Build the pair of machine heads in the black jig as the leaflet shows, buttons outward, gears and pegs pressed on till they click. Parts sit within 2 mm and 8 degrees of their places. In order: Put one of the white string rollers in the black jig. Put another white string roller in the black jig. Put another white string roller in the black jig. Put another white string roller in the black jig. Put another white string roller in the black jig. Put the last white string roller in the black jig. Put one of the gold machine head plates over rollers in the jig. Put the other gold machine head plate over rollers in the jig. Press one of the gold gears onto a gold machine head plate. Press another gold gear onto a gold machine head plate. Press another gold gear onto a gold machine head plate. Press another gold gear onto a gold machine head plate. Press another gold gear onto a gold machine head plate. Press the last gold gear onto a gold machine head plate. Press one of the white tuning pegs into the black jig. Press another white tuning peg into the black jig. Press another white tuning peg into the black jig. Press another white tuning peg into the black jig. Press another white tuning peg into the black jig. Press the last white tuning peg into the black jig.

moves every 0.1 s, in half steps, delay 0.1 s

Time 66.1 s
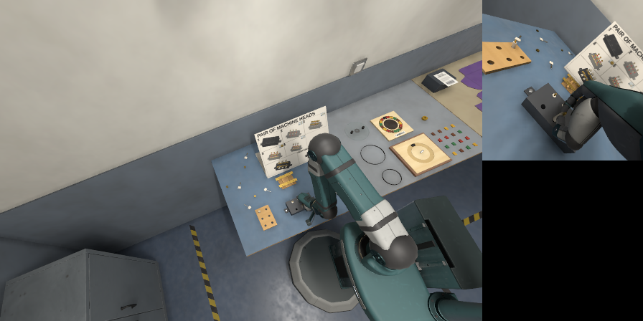C560 R542791335500600500450500586000t517535606i519555608m507544563e545655338

R500506500
hold
hold
hold
R501506498
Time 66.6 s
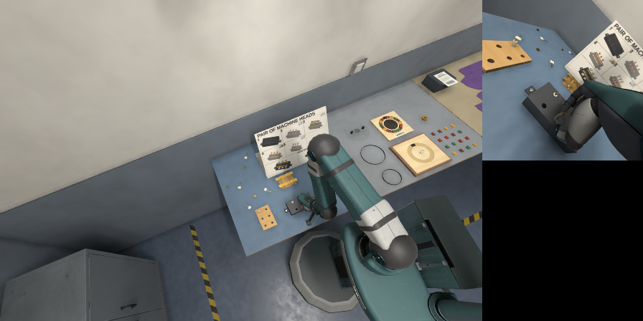C560 R542792335500600500450500586000t517535606i519555608m507544563e544656339

R501512498
R501514498
R501514498t501503499i501495497
R501510498t500501500i500498499
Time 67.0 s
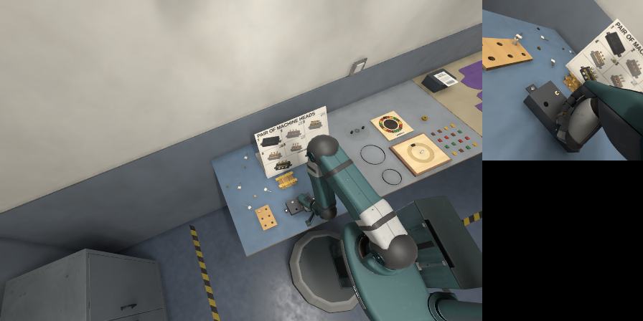C560 R542794335500600500450500586000t517535606i519555608m507544563e544659339

Rt500499500i500501500
Rt500497501i500503500
Rt500495501i499506500
Rt500493500i499511500m500499505
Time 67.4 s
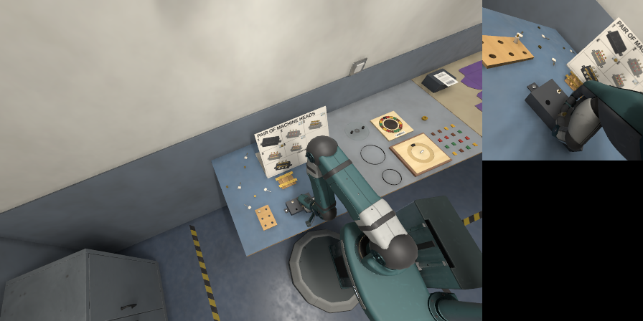C560 R542795335500600500450500586003t517533607i519557608m507544563e544660340

Rt500492501i499511500m500499507
Rt500493501i499508500m500499507
Rt500498500i499505500m500500506
Rt500502499i500500499m500500504
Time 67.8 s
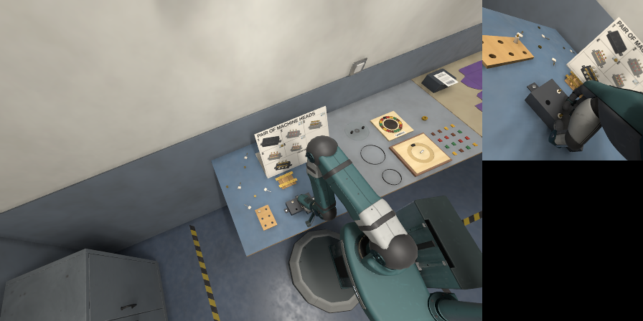C560 R542795335500600500450500586016t517524608i518567607m507543570e544660340

Rt500506498i500496499m500501501
Rt500508497i501494498m500500497
Ri501494499
Rm500500497
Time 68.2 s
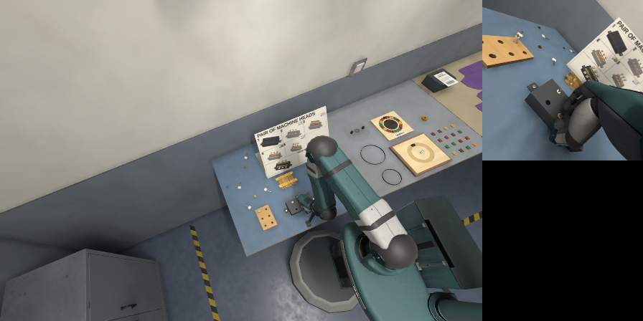C560 R542795335500600500450500586008t517531605i518563606m507543571e544660340

R498496499t500496502i499502502m500500504
R493478503t500496502
R479462506500496500500m500500502
R448470509500486500500m500501501
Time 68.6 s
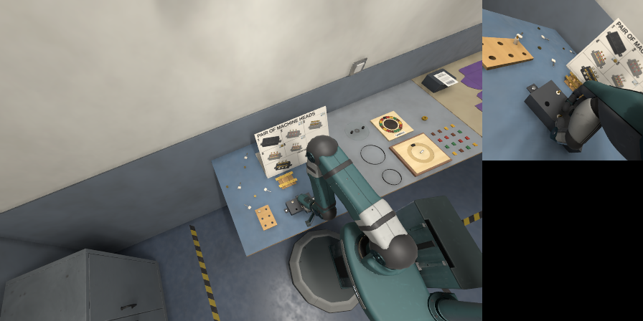C560 R542793335500600500449500586009t517530606i518564607m507543573e544658339

R416486514500478500500i500501500
R399496512500476500500
R396500505500476500500
R396498498499478502500
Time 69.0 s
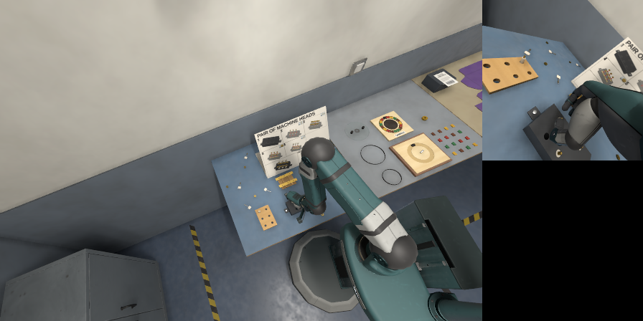C560 R523789338500600500436500577011t517529606i518565608m507544574e534649328

R396498491499478502500
R396500484500478500500
R399500479500478500500
R407500474502480501500
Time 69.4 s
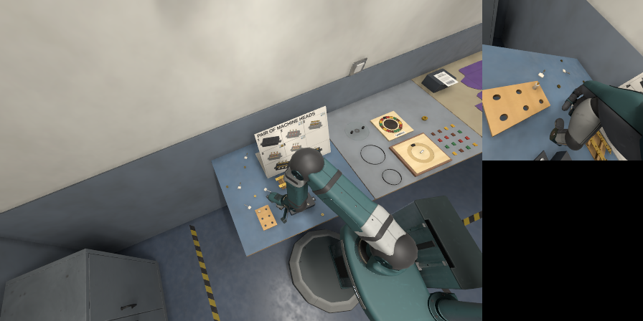C560 R501789336501600500424501565011t517529606i518565608m507544574e525648318

R417502474501484503500
R442510479499488502500
R468516486
R486516493
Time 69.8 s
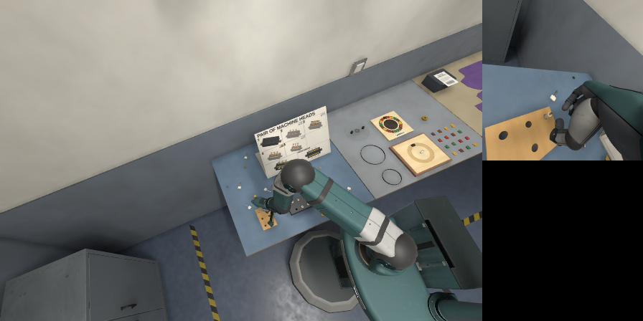C560 R486790332500600500417500556011t517529606i518565608m507544574e520650313

R495512497500498500500
hold
hold
hold
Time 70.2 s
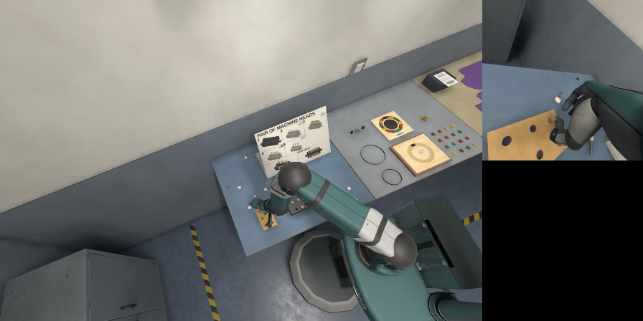C560 R484793331500600500417500555011t517529606i518565608m507544574e519653313

R500508500
R500518500
R501522498
R501524498
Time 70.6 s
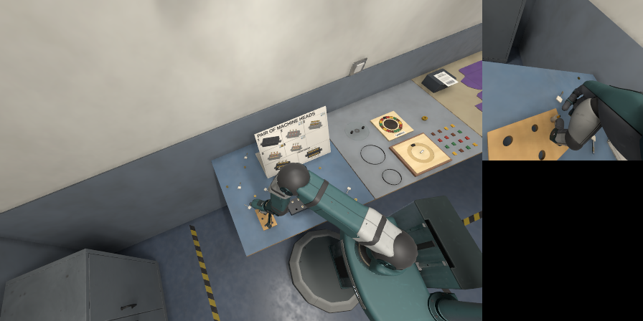C560 R484796331500600500417500555011t517529606i518565608m507544574e518656313

R500520500
R500514500
R500506500
hold
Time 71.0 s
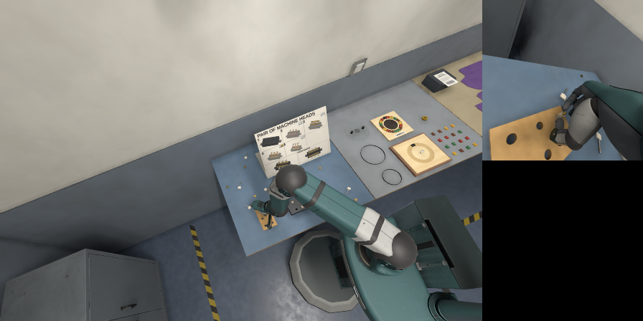C560 R484799331500600500417500555011t517529606i518565608m507544574e517658314

Rt500505500i500495500
hold
Ri500495500
Ri500495500
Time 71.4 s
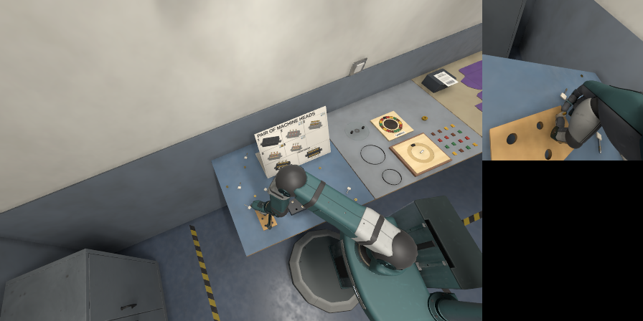C560 R484799331500600500417500555005t517533606i518561608m507544574e517659314

Rt500501500i500495500
Rt500501500i500495500
Rt500503500i500495500
Rt500500499i500499499
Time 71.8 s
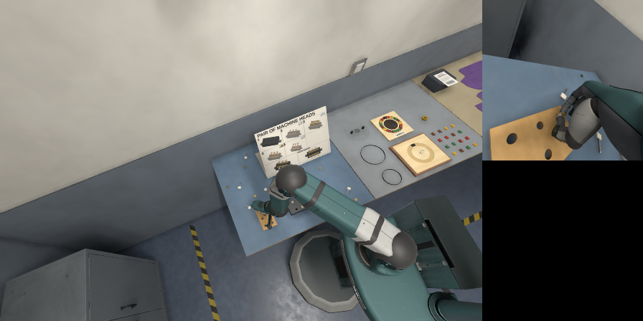C560 R484799331500600500417500555001t517534607i518556608m507544574e517659314

Rt501502498i501498498m500500498
Rt501504497i501496496m500500497
Ri501496497
Rt501505498i501495498m500500497
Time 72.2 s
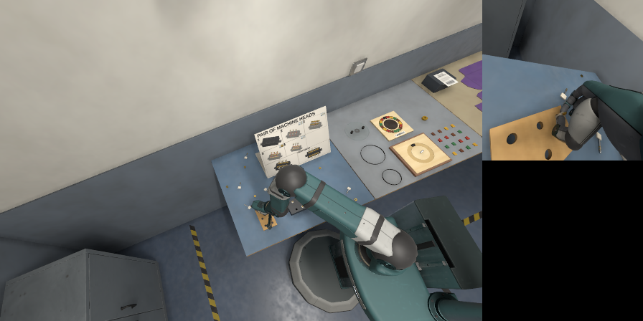C560 R484799331500600500417500555000t518535605i519556607m507544572e517659314

Rm500500497
Rm500500497
Rt500505498m500500497
hold
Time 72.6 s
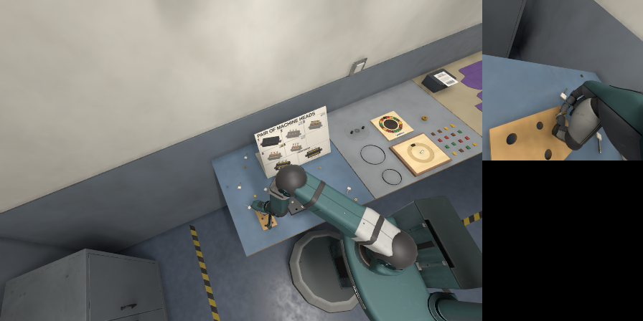C560 R484799331500600500417500555000t518535606i519556608m507544568e517659314

R500488500i500495497m500500497
R500472500
R502456501m500500497
R506446502500502500500
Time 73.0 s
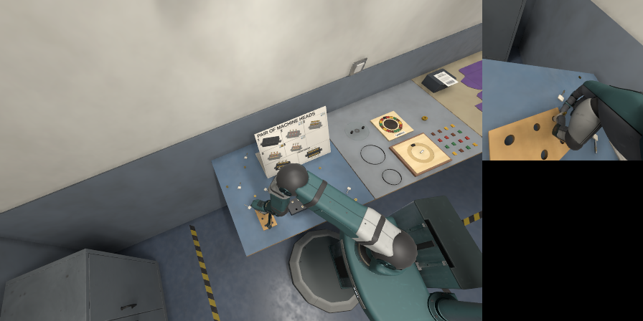C560 R484794331500600500417500555000t518535606i519556608m507544565e518653313

R530452505500506500500
R557464511500510500500
R578480516500514500500
R591492515500518500500
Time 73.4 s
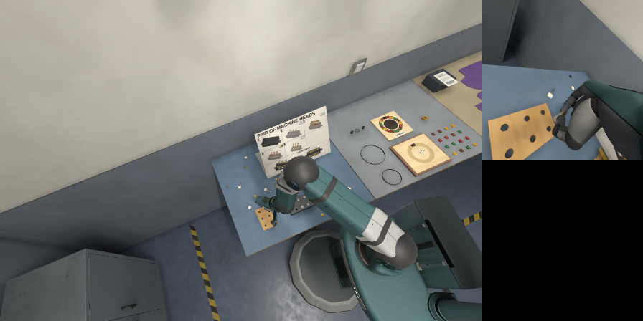C560 R493786333500600500420500560000t518535606i519556608m507544563e523646314

R596500511500520500500
R599502506500520500500
R598502500501520498500
R596500496501518498500
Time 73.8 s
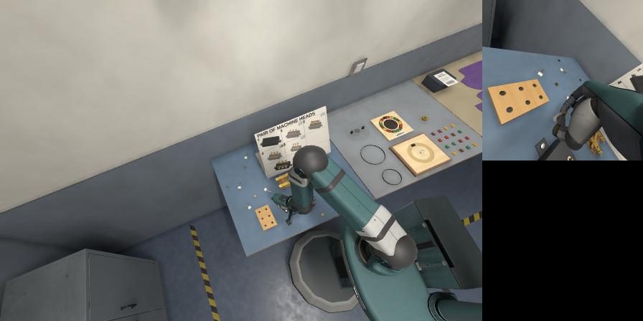C560 R514785334499600500430499571000t518535606i519556608m507544563e530645322

R589500492501518498500
R577504489498516499500
R553512492498512499500
R528516497500506500500
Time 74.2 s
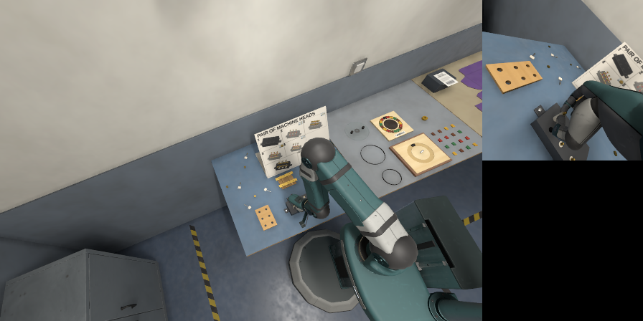C560 R532786332500600500440500580000t518535606i519556608m507544563e538649331

R513516499
R504512501
R502506501500500500500
R502502501
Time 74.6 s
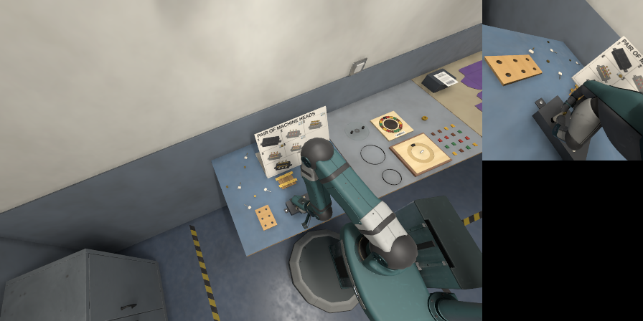C560 R534789331500600500441500581000t518535606i519556608m507544563e538652333

hold
hold
R500502500
R498506499
R498508499
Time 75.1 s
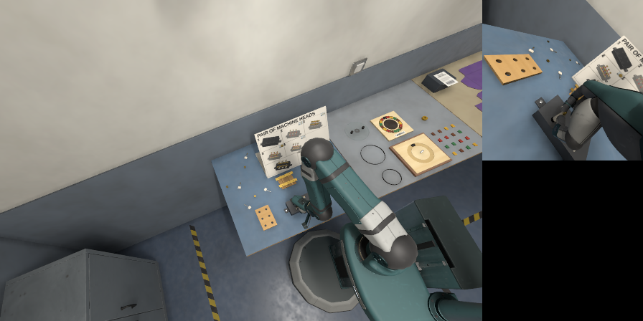C560 R534790332500600500441500581000t518535606i519556608m507544563e538653333

R500508500
R500506500
R500506500
R500506500
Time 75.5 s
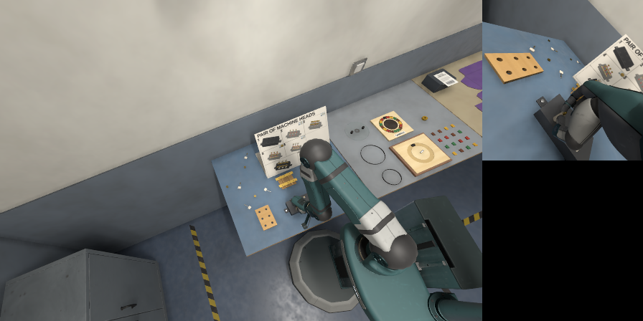C560 R534791331500600500441500581000t518535606i519556608m507544563e537655334

R499506502
hold
hold
hold
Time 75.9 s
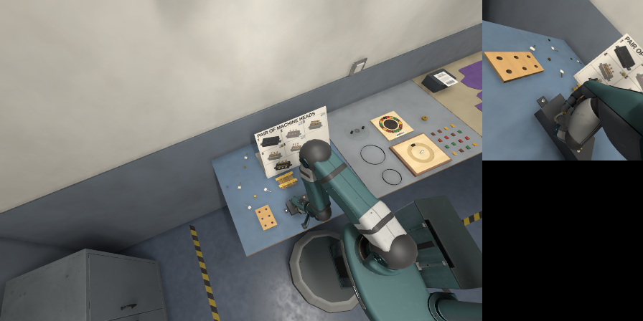C560 R534792332500600500441500581000t518535606i519556608m507544563e537656334

R501506498
R501510498
R503514499
R503516499t501503499i501496498m500501499
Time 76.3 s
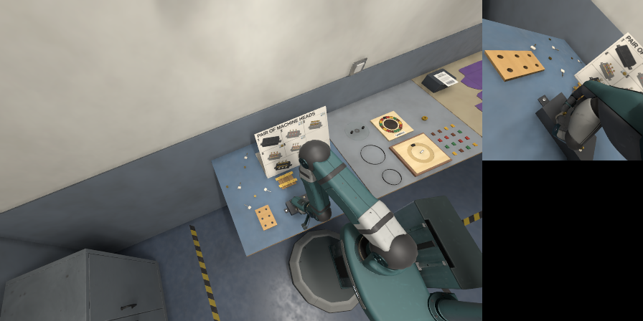C560 R534793332500600500441500581000t518535606i519556608m507544563e537657334

R501510498t500501500i500498500m500501500
Rt500499500i500501500m500499500
Rt500496501i500503500m500499501
Rt500495501i500505500
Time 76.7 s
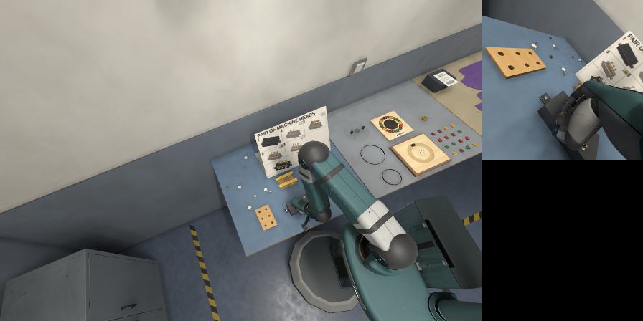C560 R534795331500600500441500581001t518534606i519557608m507544563e536660335

Rt500493501i499509500m500500505
Rt500497500i499509500m500500506
Ri499507500m500499507
Ri499502500m499500506
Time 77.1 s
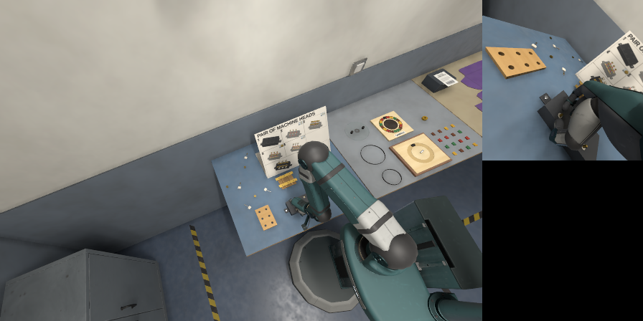C560 R534795331500600500441500581012t518528607i518566608m507544569e536660335

Ri500499500
hold
Rm500500501
hold
R499498502m500500501
R498480506
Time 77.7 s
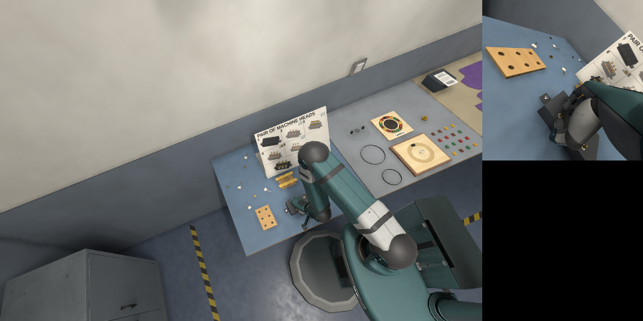C560 R534795331500600500441500581011t518528607i518566607m506543574e536660335

R496464514500502500500
R489470543499508502500t500499500
R481484572498514503500
R479494589498516503500
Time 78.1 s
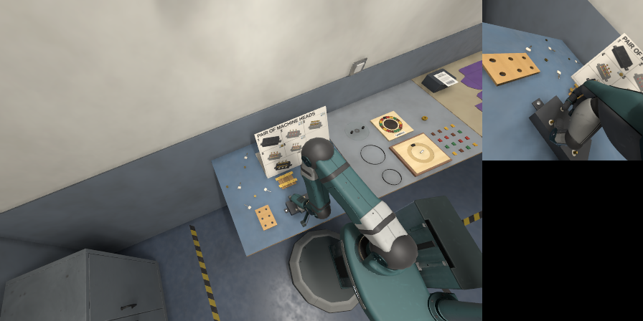C560 R532790338499600500444500583011t518528607i518566607m506543574e541651334

R480498595498516503500
R485498598498516503500
R490498594498516503500
R494506585499516504500
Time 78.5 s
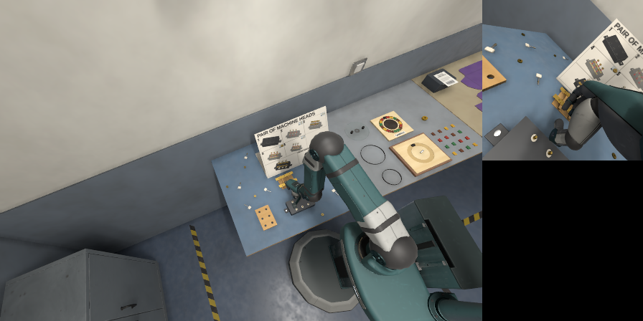C560 R528789356496600498454500589012t518528607i518566608m506543574e545649336

R499514571499512504500
R501520546499508502500
R503524521
R501520506
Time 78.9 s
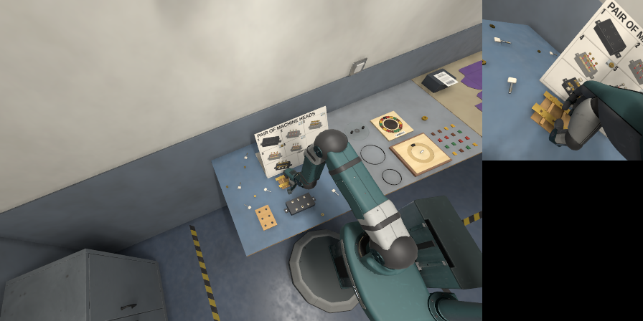C560 R527793372494600497463501593012t518528607i518566608m506543574e549653340

R502512501
hold
hold
R500500500
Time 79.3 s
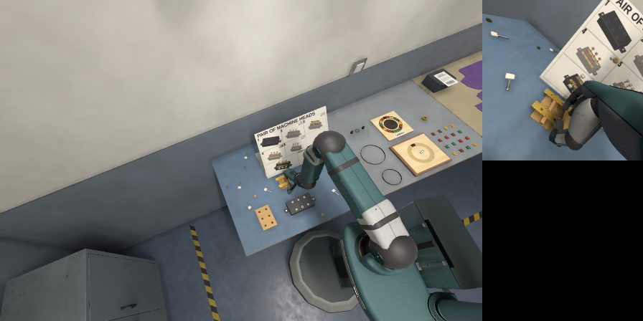C560 R527795372494600497463500593012t518528607i518566608m506543574e548655341

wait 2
R498506499
R498514499
R498520499
R500522500
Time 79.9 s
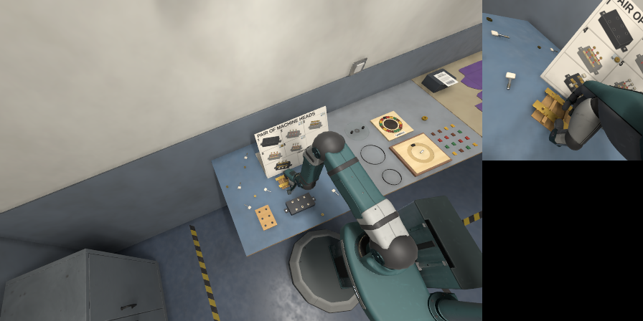C560 R527797372494600497463500593012t518528607i518566608m506543574e548658341

R500520500
R501514498
R500506500
R500502500
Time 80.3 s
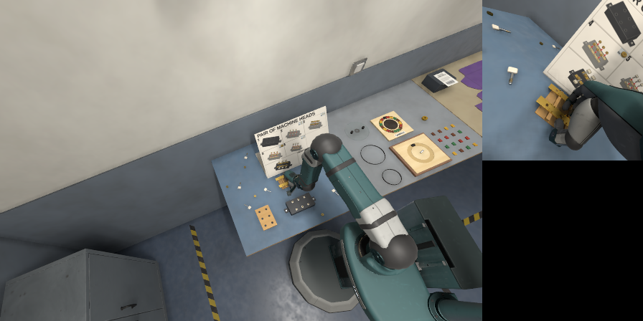C560 R527801372494600497463500593012t518528607i518566608m506543574e547661342

hold
Rt500505500i500495500
hold
Ri500495500
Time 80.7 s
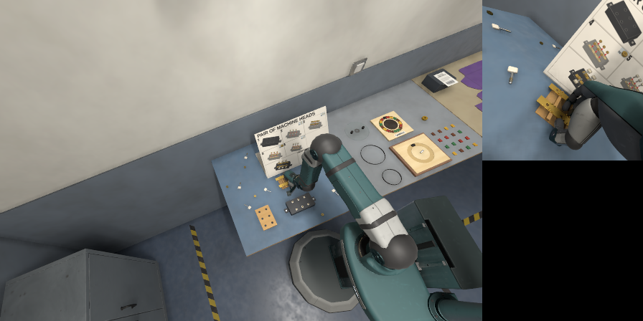C560 R527801372494600497463500593009t518530607i518564608m506543574e547661342

Rt500502500i501495500
Rt500502500i501495500
Ri501495500
Rt500499499i500499499
Rt500502498i500497498m500500498
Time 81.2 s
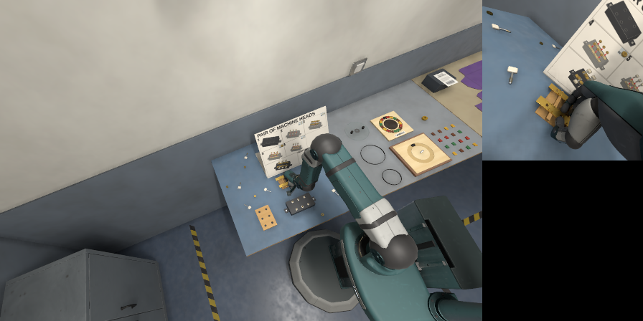C560 R527801372494600497463500593004t518532607i519559609m506543574e547661342

Rt500503497i500497497m500500497
Rt501505498i501496498m500500497
Ri501495498m500500497
Rt500504498m500500497
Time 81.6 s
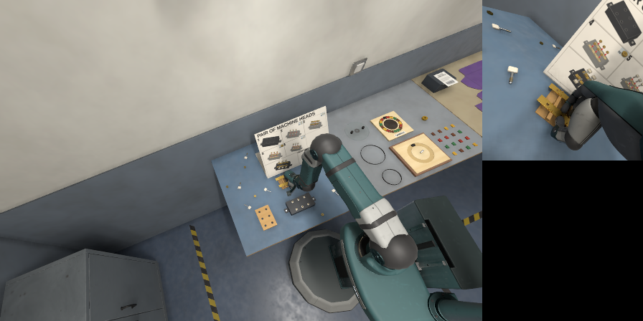C560 R527801372494600497463500593004t518533606i518559608m506543571e547661342

Rm500500497
R500498500
R500484500m500500497
R501466498
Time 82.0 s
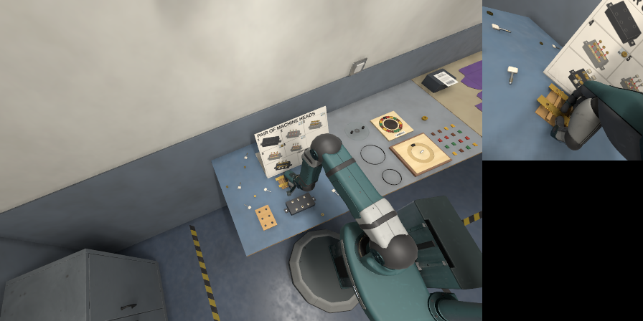C560 R527801372494600497463500593004t518533607i518559608m506543568e547661342

R504448486m500500497
R511442469
R521462439499500502500m500501498
R530488414
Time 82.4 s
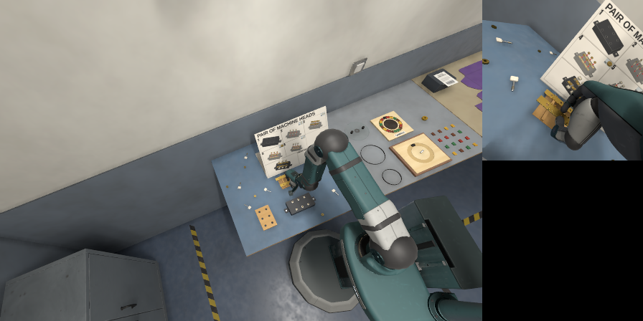C560 R530789364493600497463500593004t518533607i518559608m506544564e549649338

R536500406499500502500
R537502404499500502500
R535502411499500502500
R533502421499500502500
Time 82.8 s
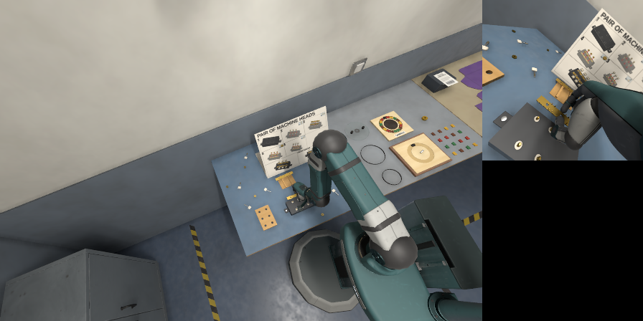C560 R537789346492600497462500593004t518533607i518559608m506545564e547650338

R525504440
R516504461
R509508479
R503510492
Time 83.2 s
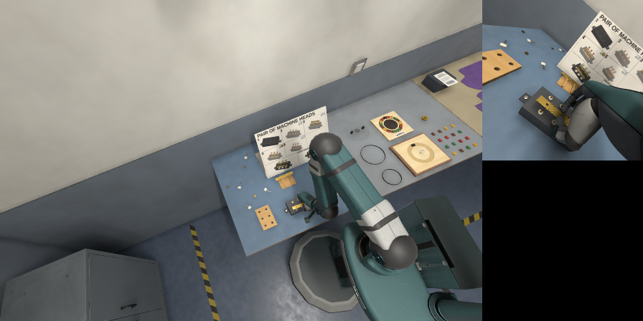C560 R542790335491600496462500593004t518533607i518559608m506545564e545656339

hold
hold
hold
R500500500508492498500
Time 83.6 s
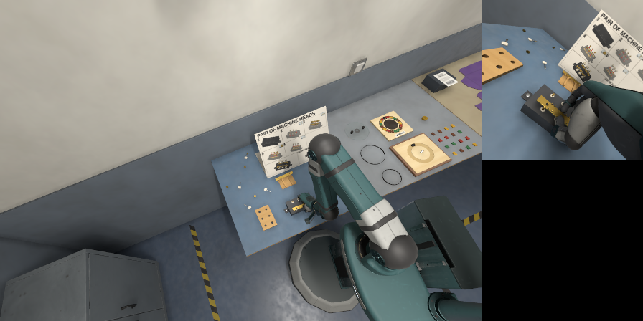C560 R542791334491600496462500593004t518533607i518559608m506545564e545657339

R500502500518484498500
R499506497514488497500
R499508497
R500508500
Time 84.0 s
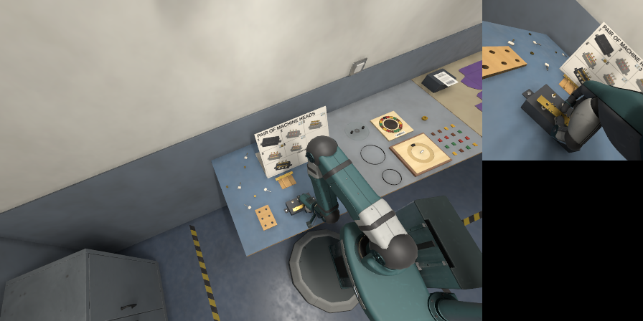C560 R542792335493600504455493589004t518533607i518559608m506545564e544661340

R500510500
R500510500
R500508500t499503499i501494497m500501499
R500506500
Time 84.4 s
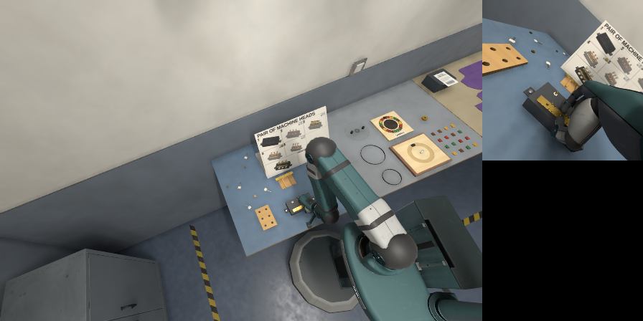C560 R542794335493600504455493589004t518533607i518559608m506545564e544663341

R500506500
R500504500
hold
hold
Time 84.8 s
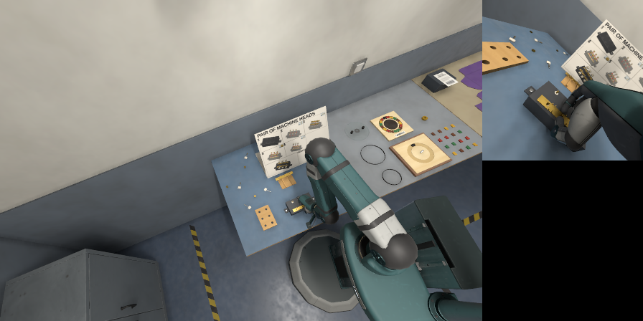C560 R542795335493600504455493589005t518532607i518558608m506545563e543664341

hold
Rt500502499i501497499
Rt499500500i500499500
Rt500497501i500502500
Rt500495501i499505500
Rt500494500i499508499m500499503
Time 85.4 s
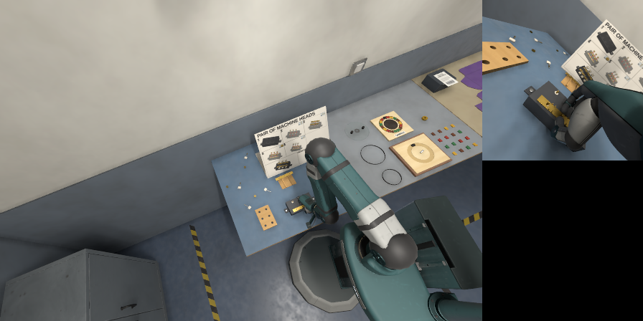C560 R542795335493600504455493589006t518531607i518559608m506545563e543664341

Rt499493500m500499506
hold
Rt499497499i500501500m500500506
Rt500500499m500500505
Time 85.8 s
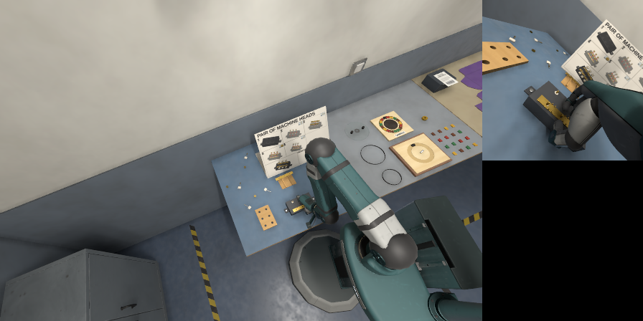C560 R542795335493600504455493589015t517525607i517566608m506544568e543664341

Rt500503499m500499505
Rt500504500
hold
hold
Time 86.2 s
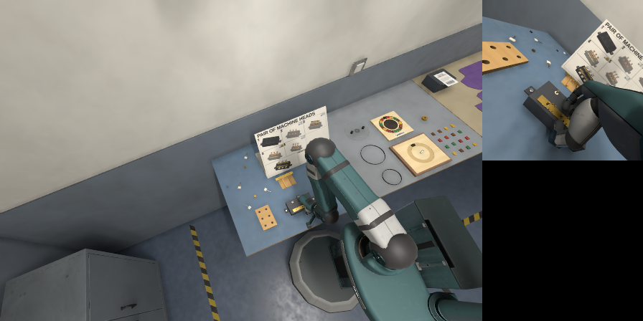C560 R542795335493600504455493589013t517527606i518566608m506543574e543664341

R497480505t500499500i500499500
R492464516t500502499i500497499m500500498
R480470542502502501500t500499500i500499500m500501500
R468484570t500502499i500497499m500500499
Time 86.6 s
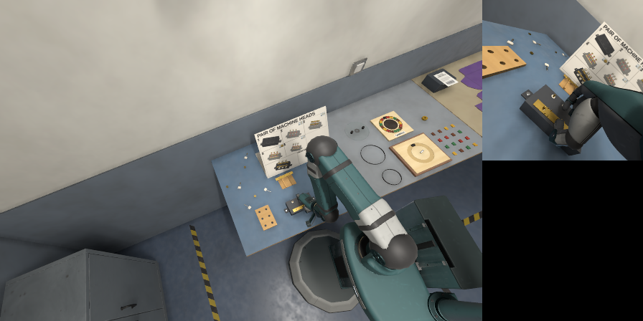C560 R541790337493600504455493589011t517528606i518565607m506543573e545657339

R463494586500502500500t500500501i500499500m500500501
R462498590500504500500t500503499i500497499m500500499
R463498588502504501500t501500500i500499500m500500501
R465498589t501501500i500501500
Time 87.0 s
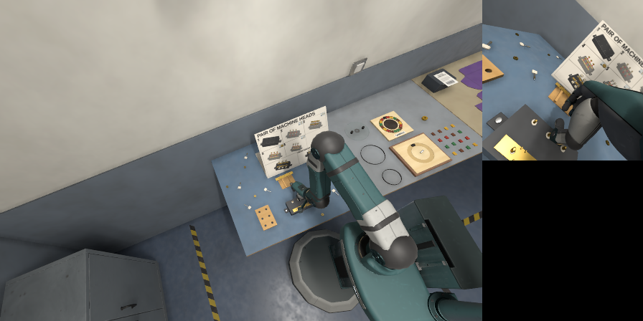C560 R532789356492600505458492590009t517530606i518563607m506543573e547651338

R468500589502504501500t500500501i500501501
R469500590502504501500
R474506579502504501500
R480514563
